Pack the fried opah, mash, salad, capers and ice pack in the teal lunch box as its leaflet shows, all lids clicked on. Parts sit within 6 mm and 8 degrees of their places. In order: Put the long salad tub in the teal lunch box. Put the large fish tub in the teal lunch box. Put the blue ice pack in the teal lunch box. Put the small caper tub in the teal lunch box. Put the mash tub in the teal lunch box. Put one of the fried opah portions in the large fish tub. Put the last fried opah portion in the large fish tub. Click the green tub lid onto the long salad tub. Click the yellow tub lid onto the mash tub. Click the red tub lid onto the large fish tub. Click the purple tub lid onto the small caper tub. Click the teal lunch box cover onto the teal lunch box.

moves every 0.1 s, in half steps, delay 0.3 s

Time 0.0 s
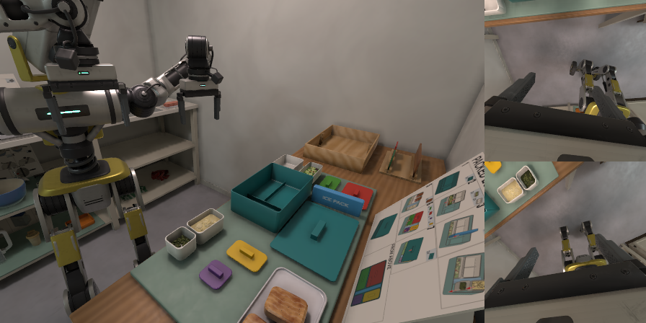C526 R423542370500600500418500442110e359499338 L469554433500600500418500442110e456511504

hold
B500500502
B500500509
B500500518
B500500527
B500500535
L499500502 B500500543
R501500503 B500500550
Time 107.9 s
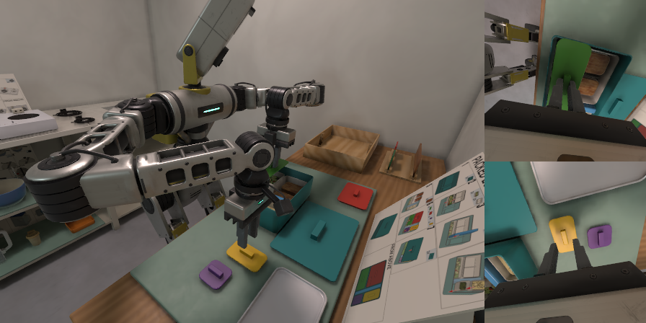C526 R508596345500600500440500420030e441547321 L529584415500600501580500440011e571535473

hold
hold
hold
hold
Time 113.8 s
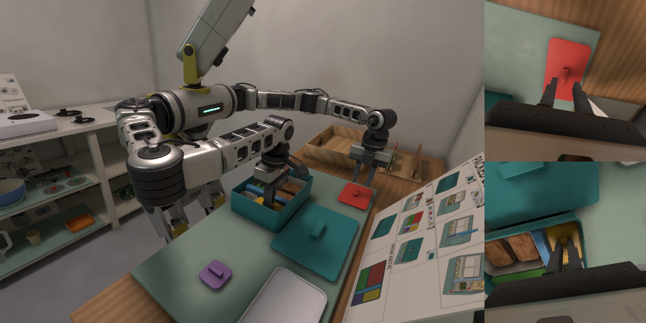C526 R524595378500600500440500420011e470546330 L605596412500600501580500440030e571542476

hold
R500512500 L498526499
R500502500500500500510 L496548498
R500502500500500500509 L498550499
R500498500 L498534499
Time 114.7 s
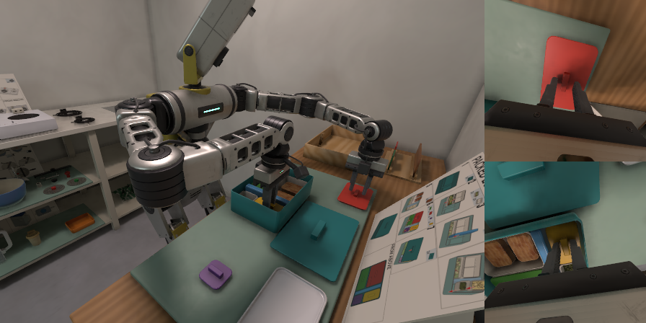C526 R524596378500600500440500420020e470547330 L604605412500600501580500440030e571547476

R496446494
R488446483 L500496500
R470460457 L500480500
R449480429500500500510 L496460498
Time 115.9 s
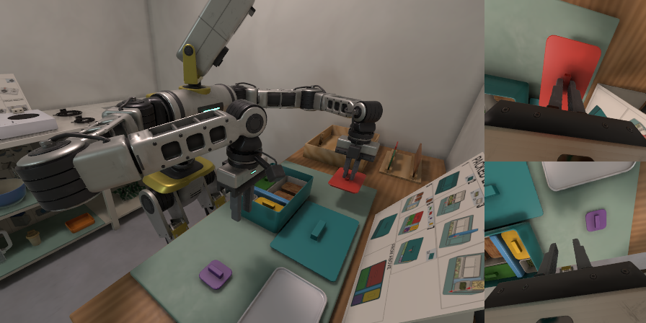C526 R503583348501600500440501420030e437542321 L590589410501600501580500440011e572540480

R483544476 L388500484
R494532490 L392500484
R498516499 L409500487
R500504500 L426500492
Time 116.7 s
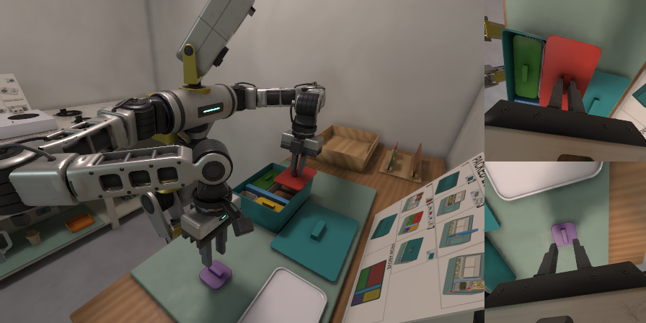C526 R491596332500600500440500420030e420546322 L546585405501600501580500441011e571536472

hold
hold
hold
hold
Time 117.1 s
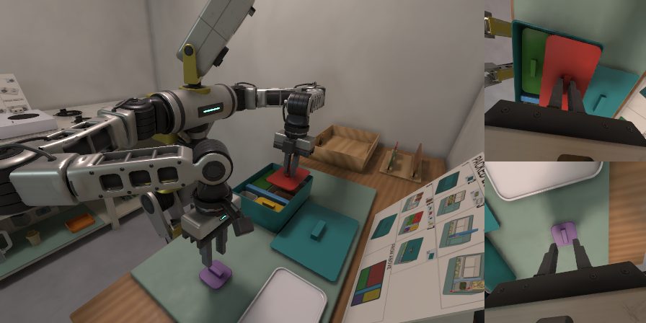C526 R491596332500600500440500420030e420546322 L542585404500600501580500441011e570536470

hold
L501518498
L502534496
L504536497
L507528499
L504522500
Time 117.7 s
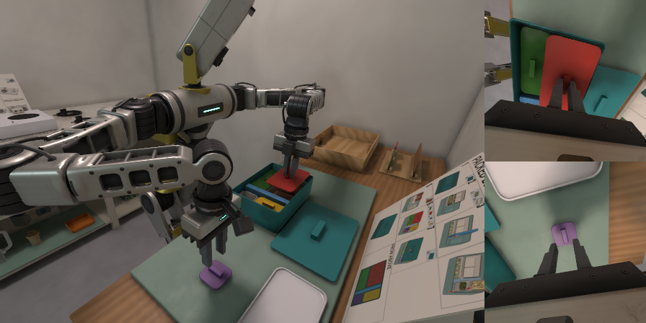C526 R491596332500600500440500420030e420546322 L542588404500600501580500441011e570537470

L503520499
L500518500
L500518500
L500518500
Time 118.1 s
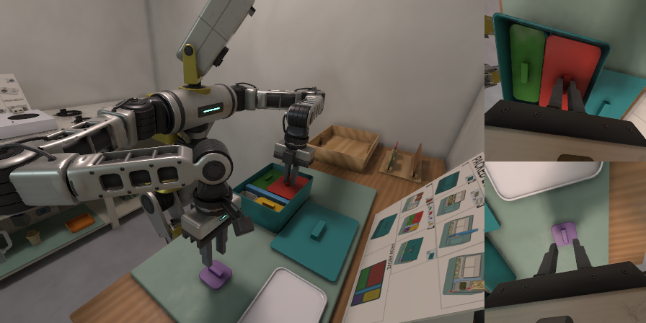C526 R491596332500600500440500420030e420546322 L543594404500600501580500441011e570540470

L500522500
L500522500
hold
hold
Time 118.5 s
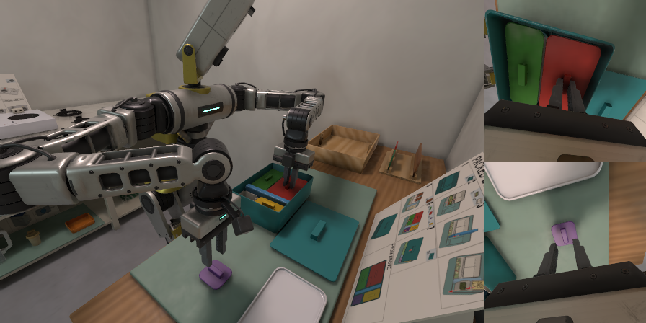C526 R491595333500600500440500420030e420546322 L543596404501600501580500441011e570542470

R504526497 L500510500
R505548498502498501500 L500502500500500500510
R505550498 L500502500500500500509
R503534499 L500498500
R500522500 L500496500
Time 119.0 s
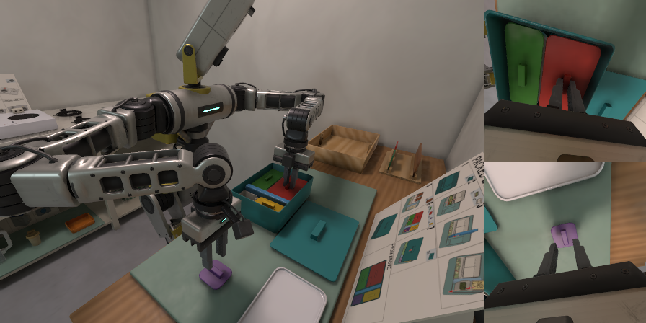C526 R491599332500600500440500420030e420546322 L543596404501600501580500441013e570542470

R500514500498500499470 L500490500
L500474500
R500500500500500500500 L501456498
L501446494
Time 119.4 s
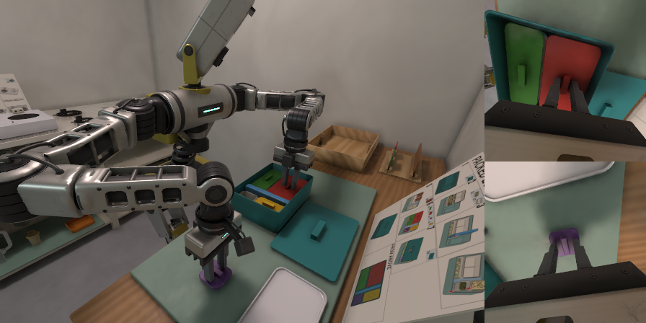C526 R492606332500600501441500419027e420549322 L543596404501600501580500441020e570542470

R500496500 L506446483
R499482502 L517460455
R502464505 L529478425500502500516
R507444519 L536494402
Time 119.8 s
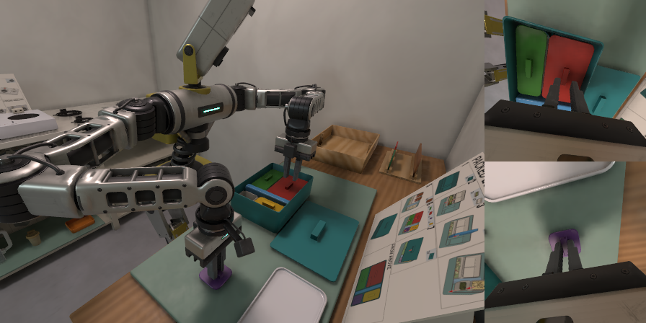C526 R492606332500600500441500419011e420549322 L543586403501600500580500441020e570538470

R511432536 L540504393
R519436562 L540518393
R526448585e559478493 L538530401
R531464599 L531542422
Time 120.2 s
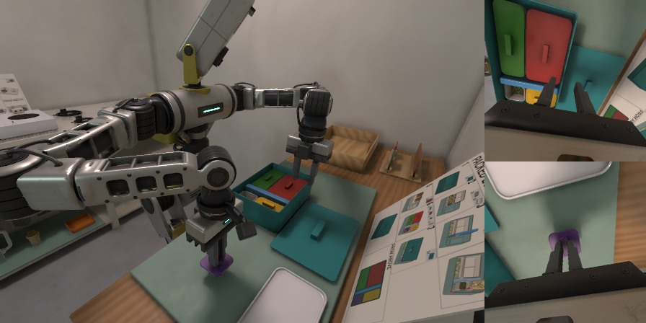C526 R493597335500600500441500419011e421547322 L549582386500600501580500440036e566535458

R531476603500502500500 L521548446
R532486606 L512544470
R533492607 L505534489
R532496606 L502518496
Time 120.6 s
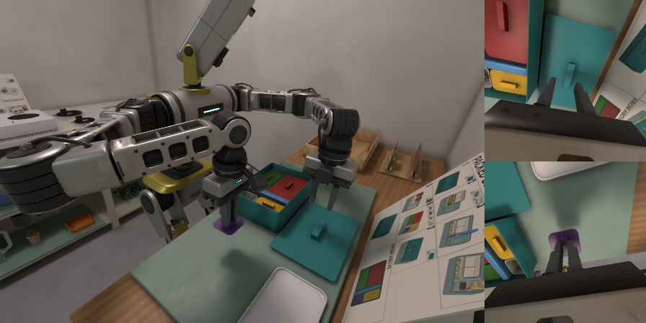C526 R498587353500600500441500419011e433543321 L556589367500600501580501440036e556538440

R529498598
R525500583
R519500567
R513500546
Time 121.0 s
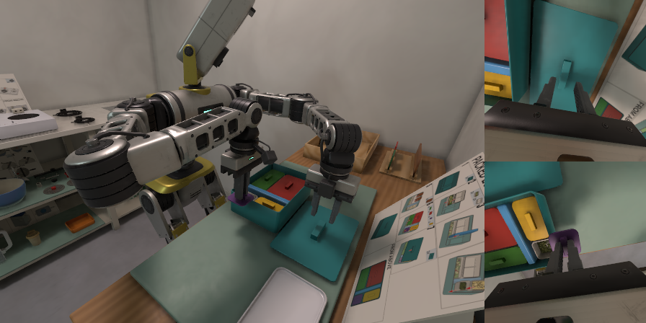C526 R505585376500600499440499420011e453542323 L557594365500600501580500440036e554541437

R509500527
R506500512
hold
hold
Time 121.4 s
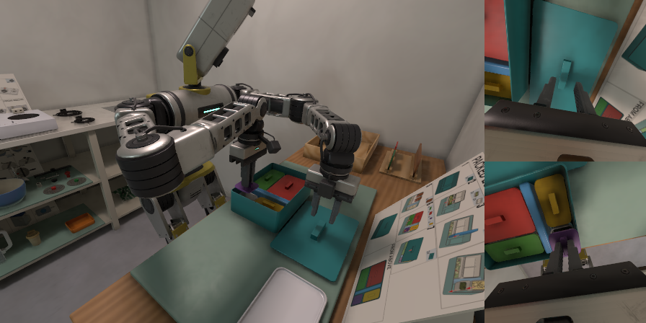C526 R509585388500600500440500420011e468541329 L557594365501600500580500440036e554541437

R500500500
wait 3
R499518502e500504500
R499534502500498500500e500512500
R497536501e495514496
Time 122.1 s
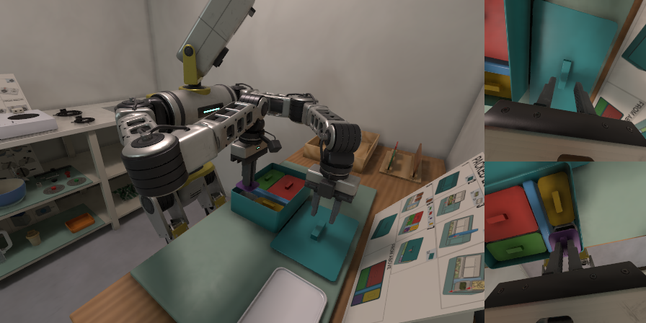C526 R509585389500600500440500420011e469541330 L557594365501600500580500440036e554541437

R494528499e493514497
R495522497
R497520496
R498518499
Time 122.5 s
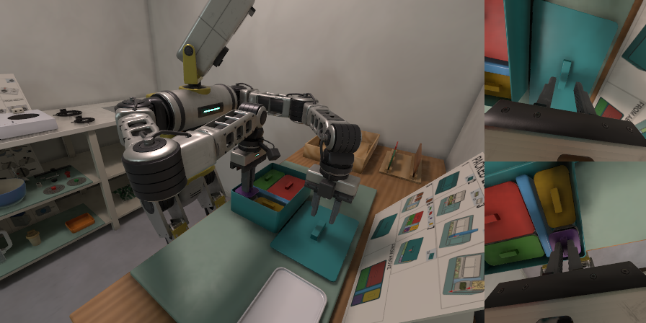C526 R509592390500600500441500419011e469543330 L557595365501600500580500440036e554541437

R500518500
R500518500
R500522500
hold
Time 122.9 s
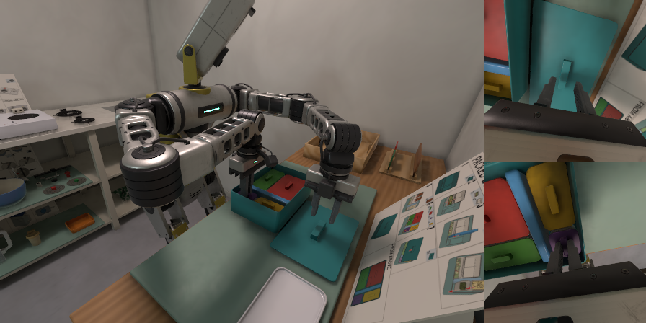C526 R508596389500600500441500419011e468546329 L557594365501600500580500440036e554541437

hold
R500512500 L500530500
R500504500501500503510 L497556501
R500502500501500503509 L497556501
R499500502500500500500 L497538501
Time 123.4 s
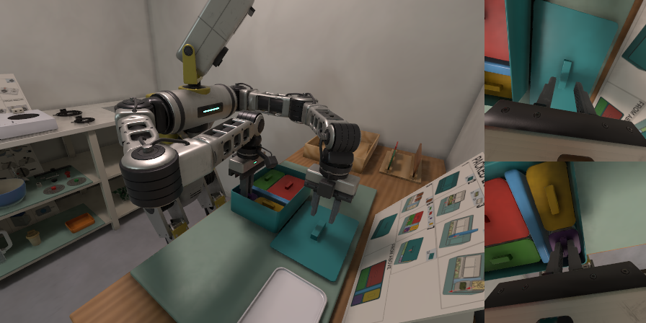C526 R508596389501600500441500419011e468546329 L557594365501600500580500440036e554541437

R499496502 L498522499
R500490500 L500514500500500500464
R501474498
R499454497
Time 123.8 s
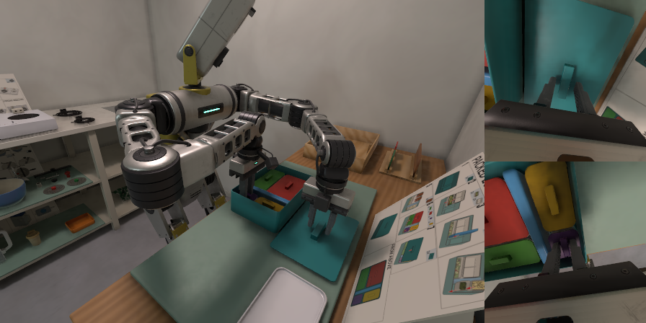C526 R508596389499600500441500419020e468547329 L557604365501600500580500440036e554546437

R497434483
R495424464 L500498500
R488432432 L500482500
R483450405500500500514 L500462500
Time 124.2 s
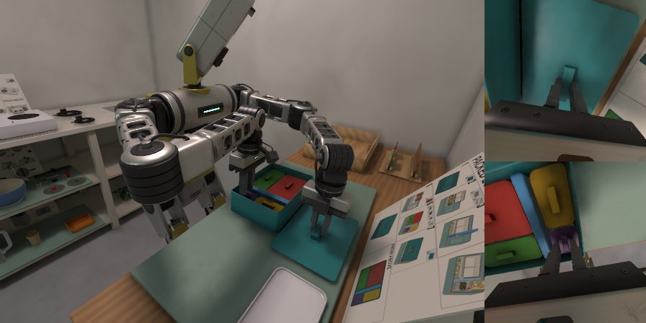C526 R508591389500600500441500419020e468544329 L556606365501600500580500440017e554547437

R479468390e404484470 L498432499
R479482390e405482477 L500412500
R482492403e426492487 L500410500
R487498421e448504493 L499422502
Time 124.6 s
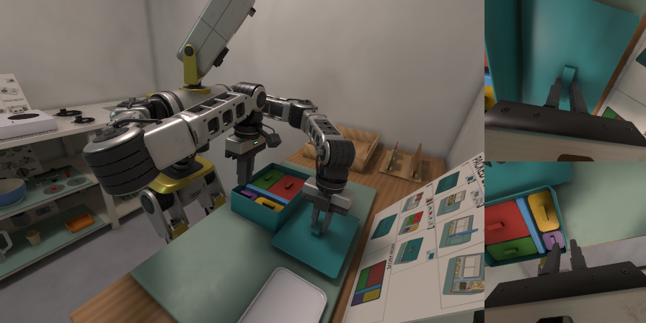C526 R506577376500600500441500419028e457538325 L556603365501600500580500440017e554545437

R491500445e466502497 L491442514
R494500466 L481462531
R496500485 L465480559
L453492580
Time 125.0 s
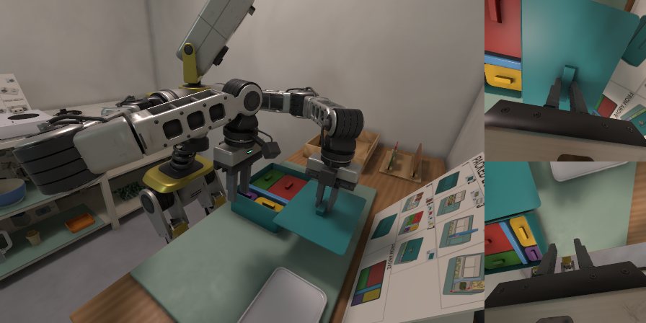C526 R502574355500600501441501419034e440536321 L556585365501600500580500440017e554536437

R500500500 L446500590
L447502588
L454508573
L464516556
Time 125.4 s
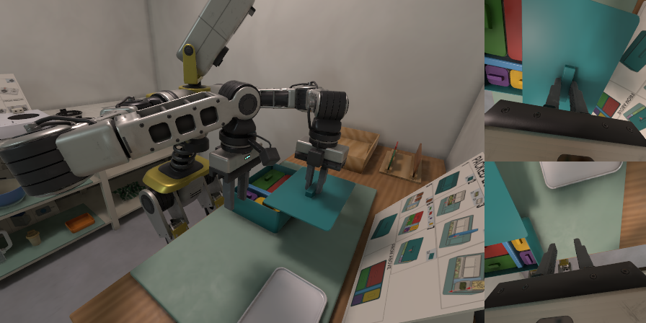C526 R501574350500600500441500419034e437537321 L549579376501600500580499440017e561534447

L480520533
L490520515
L496514505
hold
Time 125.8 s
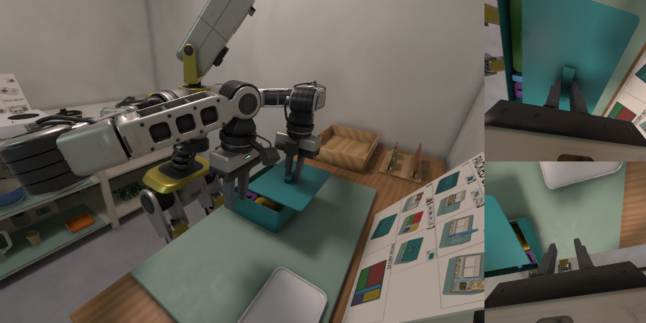C526 R501574350500600500441500419034e437537321 L540581392501600500580499440017e566535458

hold
hold
L500500500
hold
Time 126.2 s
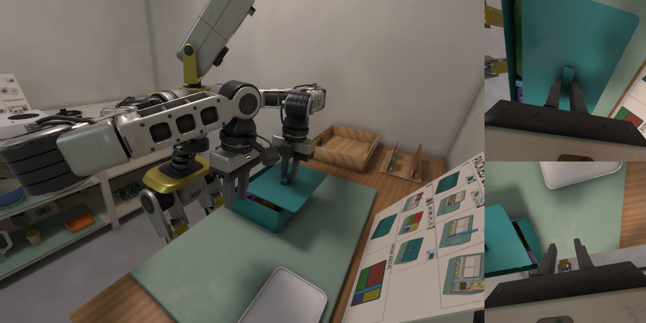C526 R501574350500600500441500419034e437536321 L539584394501600500580500440017e567536460

hold
L482502516e501490507
L461504530e504496511
L459506531e503500508
L470508521
L486512511
L496514505
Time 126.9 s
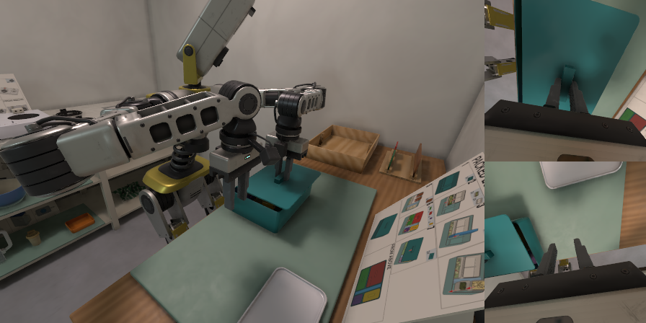C526 R501574350500600500441500419034e437537321 L533585398501600500580499440017e567535461

L499514502
L500512500
L500512500
L502518501
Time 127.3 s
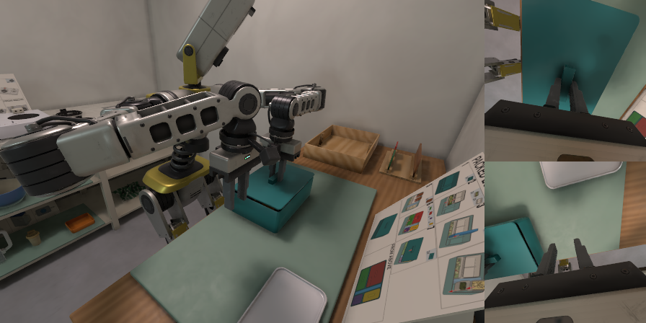C526 R501574350500600500441500419034e437537321 L531588400501600500580500440017e568536462

L502524501
L502532501
L502532501
hold
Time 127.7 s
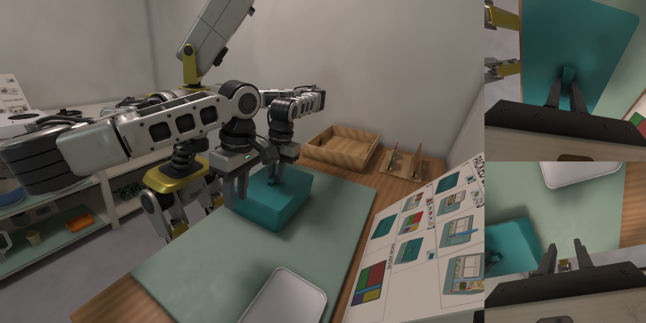C526 R501574351500600500441500419034e437537321 L530589400501600500580500440017e568537461

hold
L502516501
L502504501502500501517
L502502501
hold
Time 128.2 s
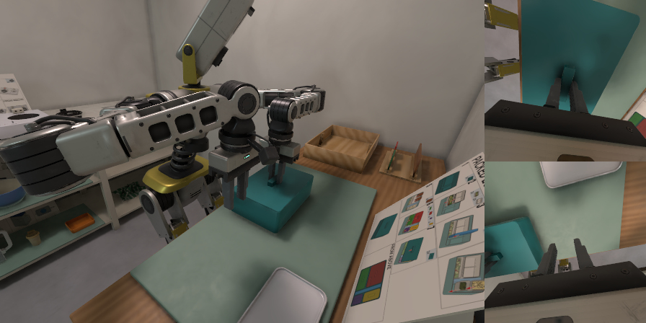C526 R501574351500600500441500419034e437537321 L530589400501600499580499440017e568538462

hold
L500498500
L500496500
L500492500
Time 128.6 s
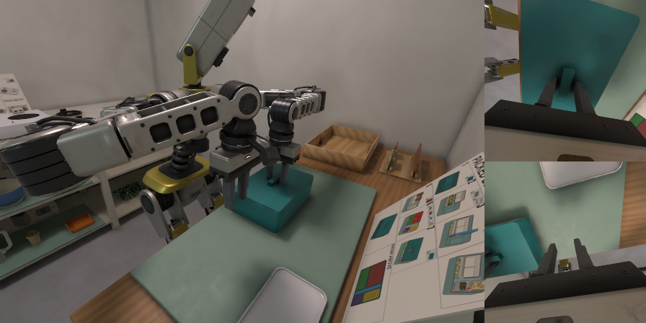C526 R501574350500600500441500419034e437537321 L531589400500600500580500440034e568538462

L500478500
L501460503
L507440514
L513428528
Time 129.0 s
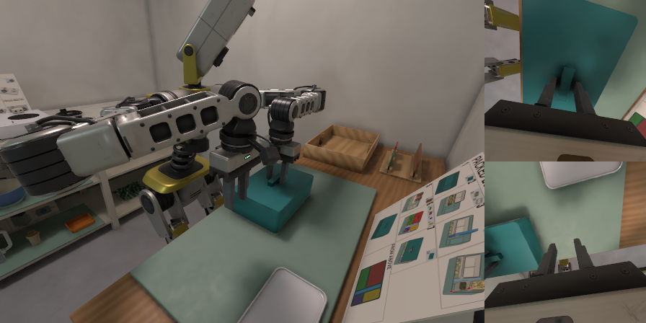C526 R501574350500600500441500419034e437537321 L531588400500600500580500440034e568537462

L525432554
L534446574
L539464585
L538478587
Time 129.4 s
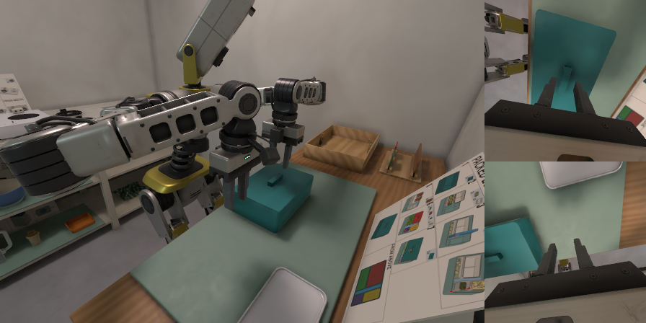C526 R501574350500600500441500419034e437537321 L533575404500600500580500440034e568532465

L535490576
L527496559
L518498542
L511500528
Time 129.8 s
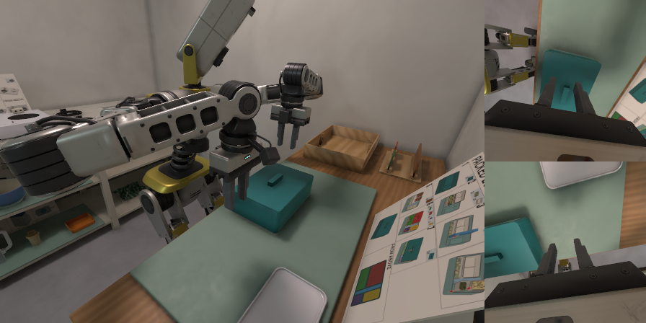C526 R501574350500600500441500419034e437537321 L541568422501600500580499440034e571530483

hold
hold
L500500500
hold
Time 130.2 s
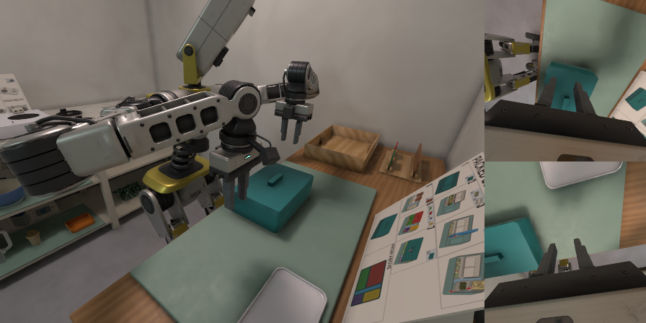C526 R501574350500600500441500419034e437537321 L544567430500600500580500440034e571531494

hold
hold
hold
hold
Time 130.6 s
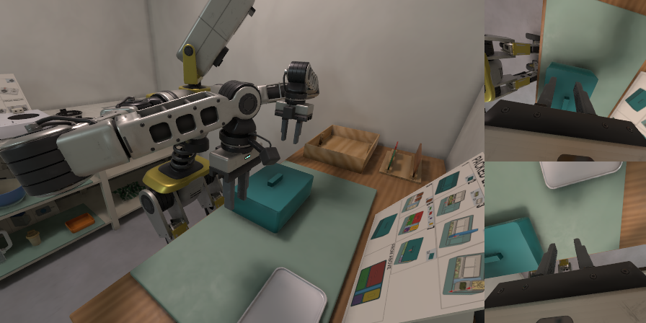C526 R501574350500600500441500419034e437537321 L544567430500600500580500440034e571532494

hold
hold
hold
hold
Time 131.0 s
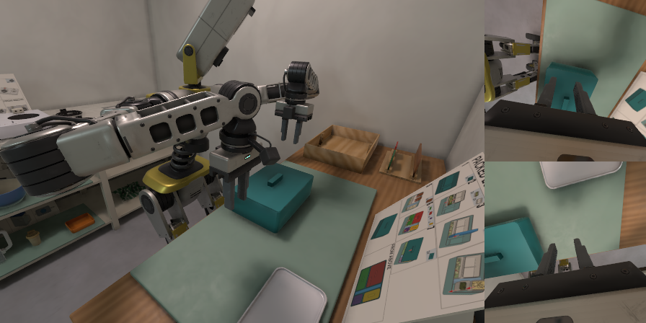C526 R501574350500600500441500419034e437537321 L544567430501600500580500440034e571531494

done
